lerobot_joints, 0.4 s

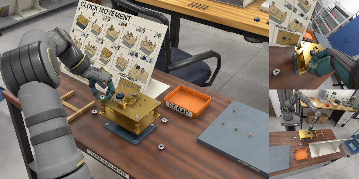R joints -74 34 -29 84 -22 74 108, 412 289 120, 0 0 -100, 61 -79 0, 11, tips 13 27 105, 20 51 106, 6 51 104. Torso joints 530. Base. Camera -143 -296 702, 63 52 -57, 63 -78 -1
{"j1.pos": -73.6, "j2.pos": 33.6, "j3.pos": -29.0, "j4.pos": 84.2, "j5.pos": -21.5, "j6.pos": 74.1, "j7.pos": 107.8, "grip.pos": 14, "thumb_x.pos": 13.1, "thumb_y.pos": 27.0, "thumb_z.pos": 104.5, "index_x.pos": 20.3, "index_y.pos": 51.0, "index_z.pos": 105.7, "middle_x.pos": 5.6, "middle_y.pos": 50.7, "middle_z.pos": 104.5, "t1.pos": 529.6, "forward.pos": 0.0, "left.pos": 0.0, "turn_left.pos": 0.0}

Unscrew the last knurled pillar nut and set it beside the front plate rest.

{"j1.pos": -70.2, "j2.pos": 13.0, "j3.pos": -24.6, "j4.pos": 111.3, "j5.pos": -36.1, "j6.pos": 34.6, "j7.pos": 70.0, "grip.pos": 0, "thumb_x.pos": 14.0, "thumb_y.pos": 41.3, "thumb_z.pos": 99.6, "index_x.pos": 18.8, "index_y.pos": 42.8, "index_z.pos": 103.1, "middle_x.pos": 5.4, "middle_y.pos": 46.9, "middle_z.pos": 102.8, "t1.pos": 529.5, "forward.pos": 0.0, "left.pos": -0.1, "turn_left.pos": 0.0}
